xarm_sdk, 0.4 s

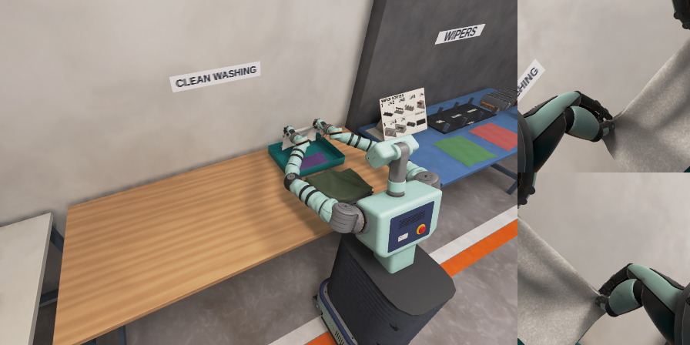R 841 -95 184, 71 0 -70, 70 0 71, 2, tips 11 37 102, 14 52 105, 3 52 105. L 840 108 185, 71 1 -70, -70 0 -71, 0, tips 16 -38 103, 20 -52 106, 4 -48 105. Base. Camera -368 800 1064, 70 -29 -65, -40 -92 -2
right.set_servo_cartesian([840.8, -95.4, 184.3, 134.5, -0.2, 90.2])
right.set_gripper_position(20)
right.move_thumb(11.1, 37.4, 101.6)
right.move_index(13.7, 51.9, 105.0)
right.move_middle(3.3, 52.0, 105.3)
left.set_servo_cartesian([839.5, 107.6, 185.2, -134.6, 0.2, -89.7])
left.set_gripper_position(0)
left.move_thumb(16.4, -37.6, 102.6)
left.move_index(19.8, -51.6, 105.9)
left.move_middle(3.9, -48.4, 104.7)
base.move(0.0, 0.0, 0.0)

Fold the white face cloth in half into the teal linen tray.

right.set_servo_cartesian([888.3, -95.1, 149.7, 128.6, -0.2, 90.2])
right.set_gripper_position(0)
right.move_thumb(16.0, 58.0, 90.5)
right.move_index(16.4, 32.6, 96.9)
right.move_middle(3.8, 43.0, 101.0)
left.set_servo_cartesian([886.6, 107.6, 151.3, -128.1, 0.2, -89.6])
left.move_thumb(16.3, -60.3, 90.6)
left.move_index(16.7, -31.1, 96.3)
left.move_middle(4.1, -40.3, 100.6)
base.move(0.1, 0.1, 0.0)
